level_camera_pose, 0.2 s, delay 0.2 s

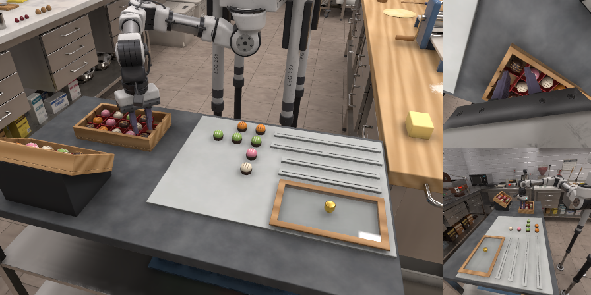R -230 546 852, 0 100 1, -88 0 -48, 31. Base. Camera 603, 0 59 81, 100 0 0
R442637463500600501412500452031 B500500500

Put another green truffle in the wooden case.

R450630463499600501425500434041
